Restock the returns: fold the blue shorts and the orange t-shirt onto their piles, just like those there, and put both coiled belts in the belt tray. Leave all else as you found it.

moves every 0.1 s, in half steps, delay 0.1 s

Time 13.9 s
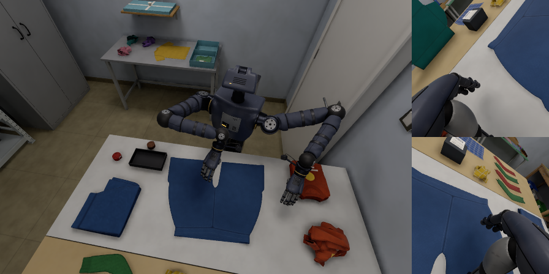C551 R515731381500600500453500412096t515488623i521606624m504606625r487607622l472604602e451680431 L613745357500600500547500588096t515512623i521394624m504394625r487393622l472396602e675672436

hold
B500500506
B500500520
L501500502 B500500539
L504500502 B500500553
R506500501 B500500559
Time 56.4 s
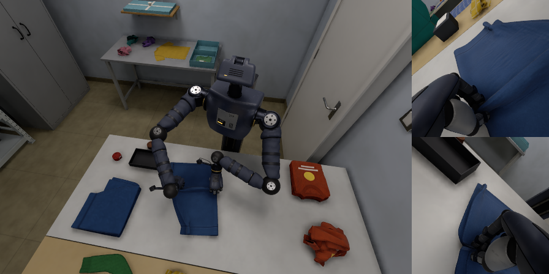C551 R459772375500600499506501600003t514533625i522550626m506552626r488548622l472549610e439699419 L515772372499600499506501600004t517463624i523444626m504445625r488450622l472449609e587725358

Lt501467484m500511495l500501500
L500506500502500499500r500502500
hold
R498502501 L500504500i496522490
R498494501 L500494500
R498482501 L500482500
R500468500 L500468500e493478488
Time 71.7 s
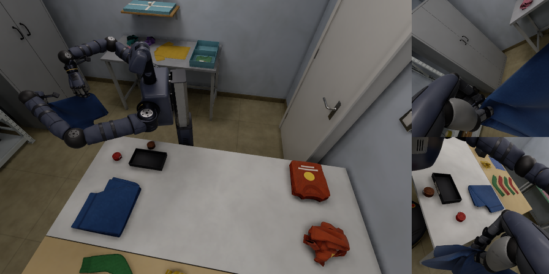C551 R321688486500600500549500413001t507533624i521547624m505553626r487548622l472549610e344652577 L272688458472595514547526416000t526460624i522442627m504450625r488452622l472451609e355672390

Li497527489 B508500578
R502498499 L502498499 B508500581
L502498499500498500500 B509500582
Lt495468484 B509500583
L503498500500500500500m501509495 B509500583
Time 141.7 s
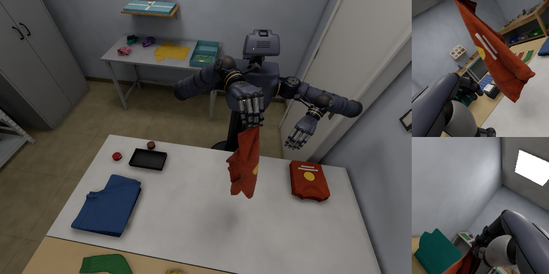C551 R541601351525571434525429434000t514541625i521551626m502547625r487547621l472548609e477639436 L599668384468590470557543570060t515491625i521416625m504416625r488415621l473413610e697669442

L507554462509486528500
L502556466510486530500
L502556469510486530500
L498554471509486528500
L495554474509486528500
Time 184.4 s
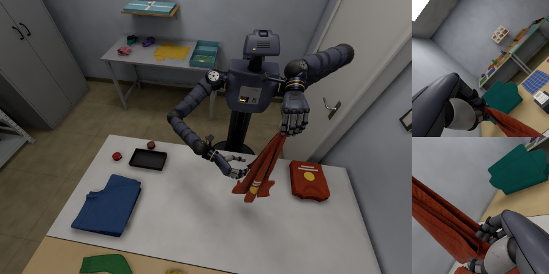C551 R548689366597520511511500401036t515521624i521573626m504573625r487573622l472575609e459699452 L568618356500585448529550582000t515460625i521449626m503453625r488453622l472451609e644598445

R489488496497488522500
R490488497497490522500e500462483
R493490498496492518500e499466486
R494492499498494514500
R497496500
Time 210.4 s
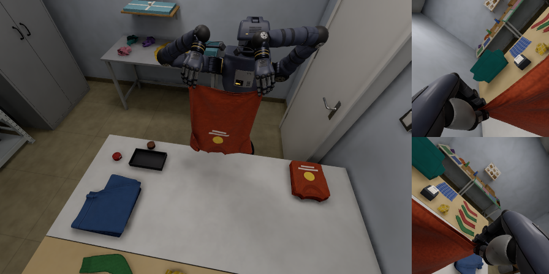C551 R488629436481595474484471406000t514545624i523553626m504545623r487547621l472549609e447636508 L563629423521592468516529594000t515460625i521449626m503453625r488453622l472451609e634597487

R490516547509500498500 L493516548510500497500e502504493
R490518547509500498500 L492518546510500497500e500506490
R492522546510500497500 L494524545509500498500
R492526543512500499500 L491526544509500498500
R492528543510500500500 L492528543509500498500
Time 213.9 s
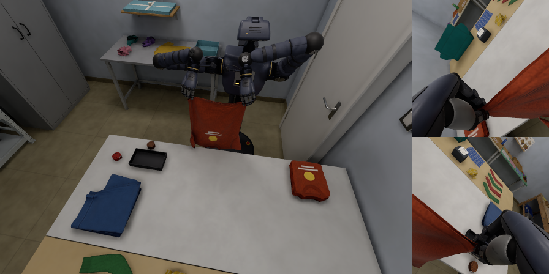C551 R483672466486599502483499401000t514545624i523553626m504545623r487547621l472549609e433656532 L558672454525597495517500599000t515460625i521449626m503453625r488453622l472451609e628601479

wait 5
R499504498 L498506497
R497512492 L497512492
R495518486 L498518487e492504496
R497522482 L497522482
R502524483e502500496 L502522483
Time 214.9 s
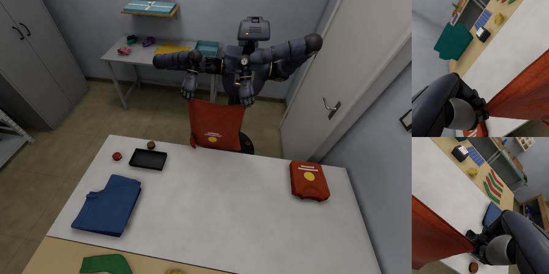C551 R482675464486599502483500401000t514545624i523553626m504545623r487547621l472549609e432657532 L557675452525597495517500599000t515460625i521449626m503453625r488453622l472451609e626602478

R511522484 L511522484
R520516487500500500500 L522516486
R529510488 L529510488
R533506490 L530506490
R531504492 L530504490
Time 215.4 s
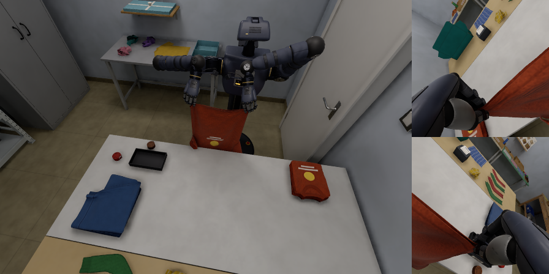C551 R487679460486599502483500401000t514545624i523553626m504545623r487547621l472549609e433657528 L561680448525597495517500599000t515460625i521449626m503453625r488453622l472451609e629604476

R530502490 L530502490
R529502488 L530502490
R529500488 L529500488e528500504
R530500487 L530500487
R530500490497500500500 L532498489
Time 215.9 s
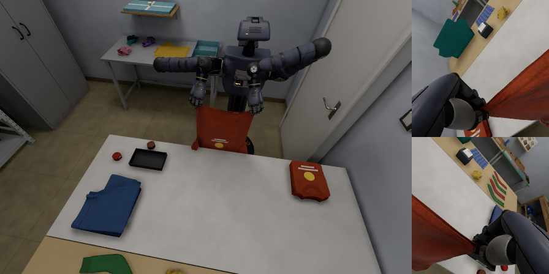C551 R495680457486599502483500401000t514545624i523553626m504545623r487547621l472549609e436654519 L569680445525597495517501599000t515460625i521449626m503453625r488453622l472451609e637605476

R530500490 L530500490497500500500
R530498487 L529500488
R528498487498500501500 L529498488
R529498488 L530498487
R529498488 L530498487498500501500
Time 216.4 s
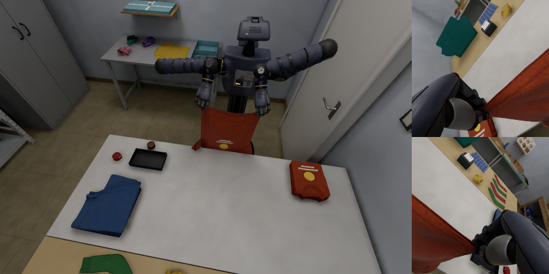C551 R503680454486599500483498401000t514545624i523553626m504545623r487547621l472549609e441651510 L578680441525597494517502599000t515460625i521449626m503453625r488453622l472451609e646607476

R530498487497500500500e520486473 L529498488
R529498488e519484476 L526498488497500500500
R523496490 L522498489
R515498494 L515498494
R508500497 L508498497
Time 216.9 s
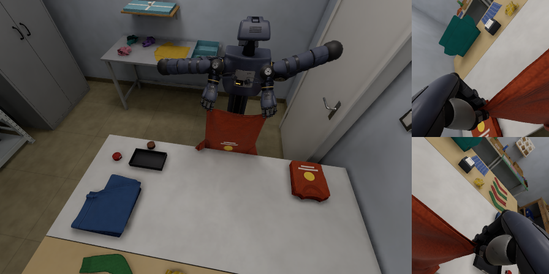C551 R510679451486599499483497402000t514545624i523553626m504545623r487547621l472549609e445648503 L585680438525597492517503598000t515460625i521449626m503453625r488453622l472451609e653609477

R502500499
hold
hold
hold
hold
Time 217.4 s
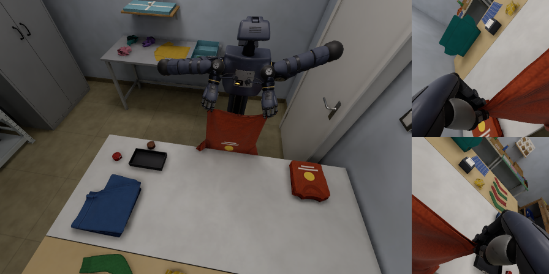C551 R511679450486599499483497402000t514545624i523553626m504545623r487547621l472549609e446648501 L585679438525596492517503598000t515460625i521449626m503453625r488453622l472451609e655610477

hold
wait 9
R500500490 L500500490
R500500477498500501500 L500500477498500501500e499502498
R501502464 L502504463e498506494
R501504454497500500500 L502504456497500500500
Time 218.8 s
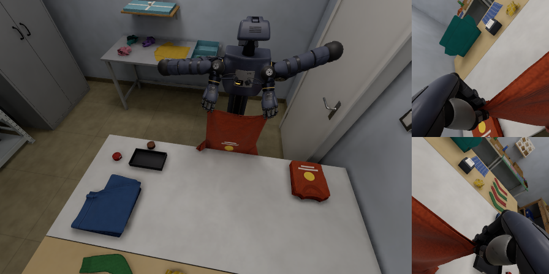C551 R511679448486599499483496402000t514545624i523553626m504545623r487547621l472549609e447648500 L585679435525597492517504598000t515460625i521449626m503453625r488453622l472451609e654610477

R500506450496500501500 L501506452496500501500
R498506451496500501500 L500506450
R497506452 L498506451
R497506452496500501500 L497506452496500501500
R497508452 L496508451e486508485
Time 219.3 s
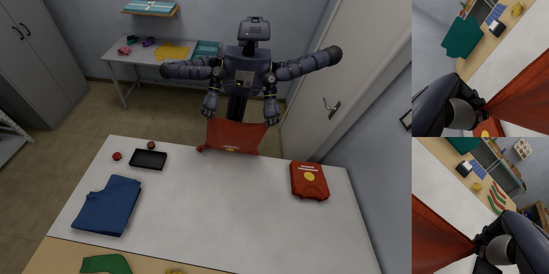C551 R510681435485599496483494402000t514545624i523553626m504545623r487547621l472549609e450650496 L585681422525596490517506598000t515460625i521449626m503453625r488453622l472451609e653614473

R497510452496500501500 L495510454496500501500
R494512452496500501500e509504488 L494510455496500501500
R494512452496500501500e509504488 L495512454496500501500
R495510454496500501500e510504487 L494512452496500501500
R494514455496500501500 L495514454496500501500
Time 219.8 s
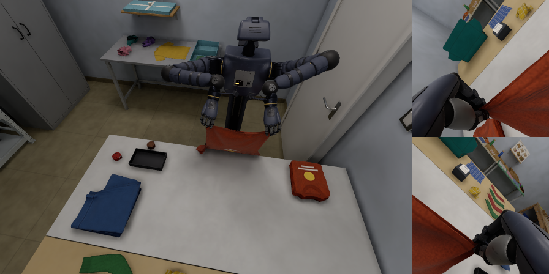C551 R509684421484598493483490402000t514545624i523553626m504545623r487547621l472549609e453652492 L584684409524596486517510598000t515460625i521449626m503453625r488453622l472451609e649617468

R494514455496500501500 L494514455
R494516455496500501500 L494514455496500501500
R494516455496500501500 L492516453
R494518455497500500500 L494518455496502501500
R494518455497500500500 L494518455e492534473
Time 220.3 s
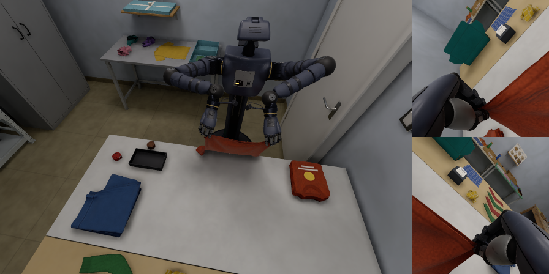C551 R507688409483598490483487402000t514545624i523553626m504545623r487547621l472549609e456655488 L582688396524596484517513598000t515460625i521449626m503453625r488453622l472451609e645622462

R495518456497500500500 L494518455
R495520456 L495520456498498501500
R493522458497500500500 L493522458
R492522459 L492522459497500500500
R490522457496500501500 L492524459
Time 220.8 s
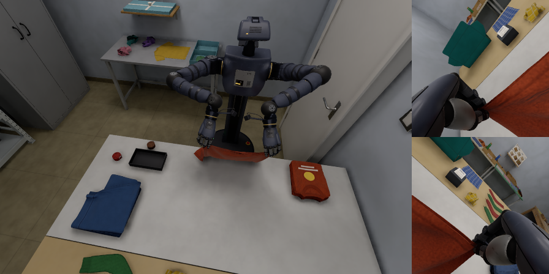C551 R505694396484598488483485402000t514545624i523553626m504545623r487547621l472549609e460658483 L580694383523596482516514598000t515460625i521449626m503453625r488453622l472451609e641630456

R493526458e518510484 L494526459497500502500
R494528459e518506487 L494526459
R496526461 L494526459497500500500e475522486
R492524463498500501500 L491526462
R493522470 L493520470
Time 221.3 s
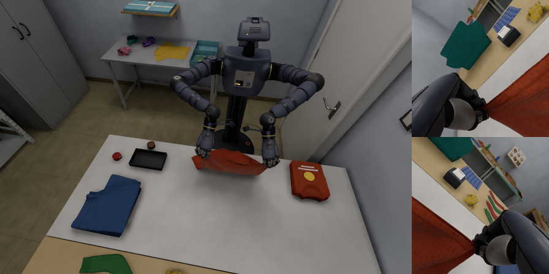C551 R503701385483598487484484403000t514545624i523553626m504545623r487547621l472549609e465661479 L578701372523595480516516597000t515460625i521449626m503453625r488453622l472451609e635637452

R494518479497500500500 L496518481498502501500
R500506490 L500508490
R502500499
hold
hold
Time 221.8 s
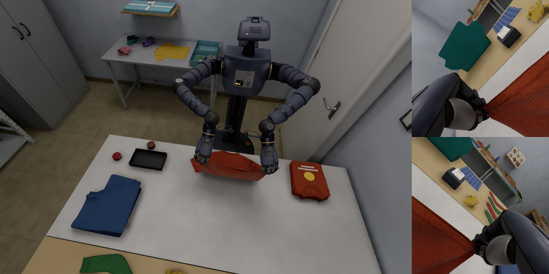C551 R502704380483598485484483403000t514545624i523553626m504545623r487547621l472549609e467663477 L577705367522595479517517597000t515460625i521449626m503453625r488453622l472451609e632641450

hold
hold
L500500500
hold
hold
hold
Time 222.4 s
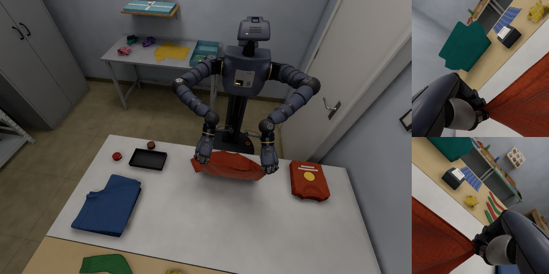C551 R502704380483597485484482403000t514545624i523553626m504545623r487547621l472549609e467663477 L577705367522595479517517597000t515460625i521449626m503453625r488453622l472451609e632641450

hold
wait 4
R501500504 L501498504 B502500500
R500500507 L500498507 B503500500
R500500507 L502500506 B504500500
R500500507 L503500508 B504500500
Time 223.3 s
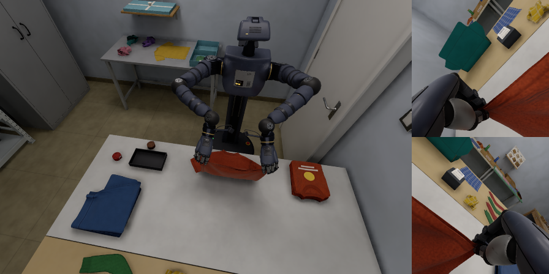C551 R502704380483597485484482403000t514545624i523553626m504545623r487547621l472549609e466663477 L577704367522595479517517597000t515460625i521449626m503453625r488453622l472451609e632640449

R503498510 L503500510 B505500500
R502498513 L502500513 B506500500
R502498516 L502498516 B508500501
R502500516 L502500516 B508500501
R504500515 L505500516 B509500500
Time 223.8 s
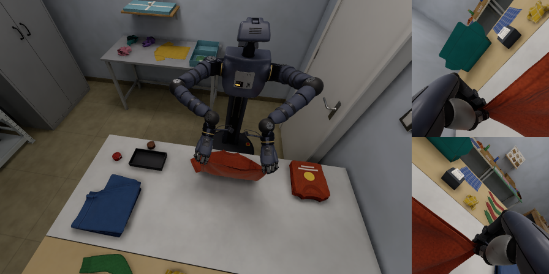C551 R502704380483597485484482403000t514545624i523553626m504545623r487547621l472549609e464663475 L577704367522595479517518597000t515460625i521449626m503453625r488453622l472451609e633639447

R504500519 L504500519 B510500500
R502500523 L503498520e505486506 B511500500
R502500523 L501500522 B511500501
R502500523 L501500524 B511500500
R504500525 L505500526 B512500500
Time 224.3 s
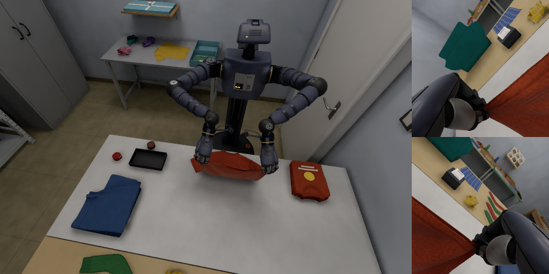C551 R502704380484597485484482403000t514545624i523553626m504545623r487547621l472549609e460663472 L577705367522595479517517597000t515460625i521449626m503453625r488453622l472451609e635636443

R505500526 L506500528 B513500500
R506500528 L505500526 B514500500
R506500528 L505500526 B515500500
R504500529 L504500529 B515500500
R504500529 L506500531 B515500501
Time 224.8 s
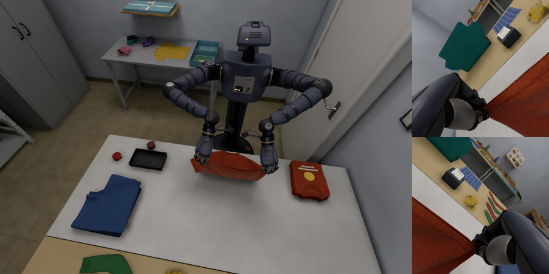C551 R502704380483597485484482403000t514545624i523553626m504545623r487547621l472549609e455664468 L577704367522595479517517597000t515460625i521449626m503453625r488453622l472451609e638634437

R504500532 L506498531e507486510 B516500501
R505498534e492494509 L504498532 B516500500
R506500531e492494509 L504500532 B516500500
R504500532e492496509 L505500534 B517500500
R505500534e488498511 L506500535 B517500500
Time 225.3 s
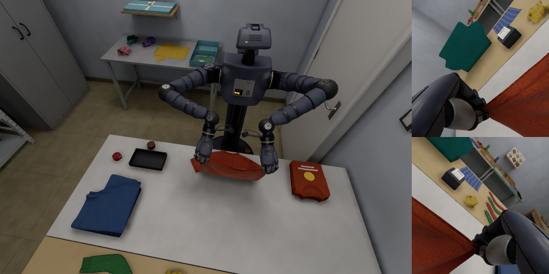C551 R502704380483597485484482403000t514545624i523553626m504545623r487547621l472549609e451663462 L577704367522595479517518597000t515460625i521449626m503453625r488453622l472451609e639631431

R507500532e491494512 L505500534 B517500500
R506500535e491496512 L505500534 B517500500
R505496536e488502511 L505498534 B517500500
R505498534e492498509 L505498534 B517500500
R505502534 L506504535 B517500500
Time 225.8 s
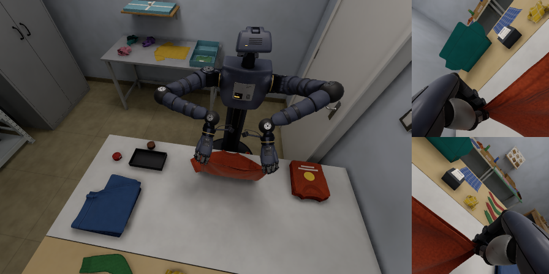C551 R502704380484597485484482403000t514545624i523553626m504545623r487547621l472549609e446663456 L577704367522595479517518597000t515460625i521449626m503453625r488453622l472451609e641629424

R505502534 L506502535 B517500500
R507498532 L504498532 B517500500
R505500534 L505500534 B517500500
R504500532 L505498534 B517500500
R504500532 L506498531 B516500500
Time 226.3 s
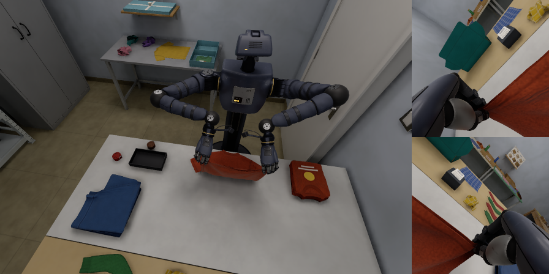C551 R502704380483597485484482403000t514545624i523553626m504545623r487547621l472549609e442663450 L577705367522595479517517597000t515460625i521449626m503453625r488453622l472451609e642628417

R506500531 L504500529 B515500500
R506500531 L506500531 B515500500
R506498531 L506500531e500490507 B515500500
R504500529 L504500529 B515500500
R505500526 L503500528 B514500500
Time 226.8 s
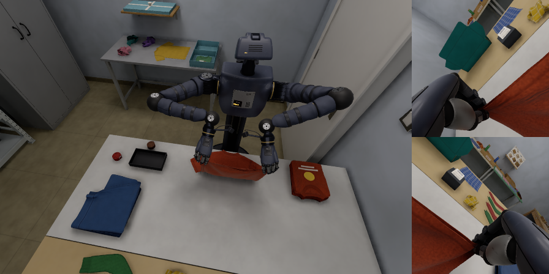C551 R502704380483597485484482403000t514545624i523553626m504545623r487547621l472549609e439663443 L577704367522595479517518597000t515460625i521449626m503453625r488453622l472451609e643626410

R504500525 L504500525 B513500500
R504498525 L505500524 B512500500
R504498525e502492503 L504500525 B512500500
R504500522 L504500525 B511500500
R503500520 L503498520 B510500500
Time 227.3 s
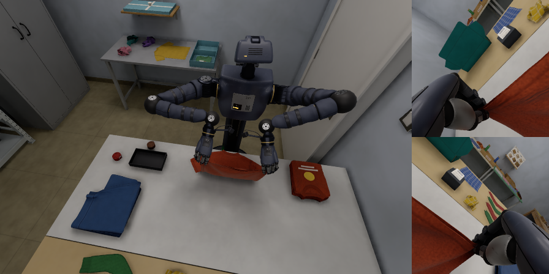C551 R502704380483597485484482403000t514545624i523553626m504545623r487547621l472549609e437662438 L577705367522595479517517597000t515460625i521449626m503453625r488453622l472451609e643625404

R503500520 L503498518e497490502 B510500500
R503500518 L503500518 B509500500
R502500516 L502500516 B508500500
R502500516 L502500516 B507500500
R502498513 L502498513 B506500500
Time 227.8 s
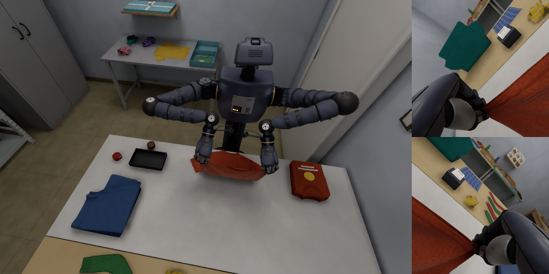C551 R502704380483597485484482403000t514545624i523553626m504545623r487547621l472549609e436662433 L577705367522595479517517597000t515460625i521449626m503453625r488453622l472451609e642624400

R503498510 L501500512 B505500500
R502500509 L502500509 B505500500
R502500506 L500500507 B504500499
R501500504 L501500504 B503500499
hold
